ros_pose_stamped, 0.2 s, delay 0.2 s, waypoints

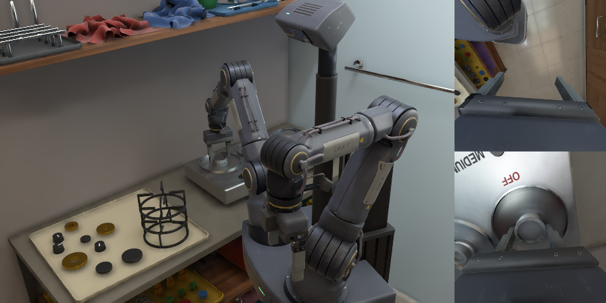R 75 -670 909, 0 0 -100, 100 4 0, 63. L 218 306 1169, 0 0 -100, 0 100 0, 110. Base. Camera 531 1015 1781, -25 -86 -44, -95 30 -5
right_pose: {position: {x: 0.0746, y: -0.6699, z: 0.9089}, orientation: {x: -0.694, y: -0.720, z: 0.000, w: 0.001}}
right_gripper: {position: 0.0630}
left_pose: {position: {x: 0.2175, y: 0.3058, z: 1.1686}, orientation: {x: 0.000, y: -1.000, z: 0.000, w: 0.000}}
left_gripper: {position: 0.1100}
base: {forward: 0.0000, left: 0.0000, turn_left: 0.000}

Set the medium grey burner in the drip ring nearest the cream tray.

right_pose: {position: {x: 0.0745, y: -0.6696, z: 0.9081}, orientation: {x: -0.694, y: -0.720, z: 0.001, w: 0.002}}
right_gripper: {position: 0.0750}
left_pose: {position: {x: 0.2173, y: 0.3055, z: 1.1688}, orientation: {x: 0.000, y: -1.000, z: 0.000, w: 0.000}}
base: {forward: 0.0010, left: 0.0001, turn_left: -0.001}
